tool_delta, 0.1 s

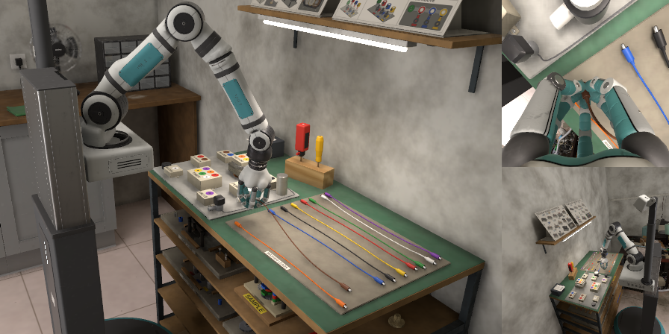R 19 751 1496, -11 98 15, 56 18 -81, 5, tips 0 -13 142, 11 -3 145, 6 7 144, -6 7 144, -10 -3 146. Base. Camera 817, 1 38 92, 100 -2 0

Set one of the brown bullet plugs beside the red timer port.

R500500500500500500526t500524480i459513456m476469461r524468460l540514456
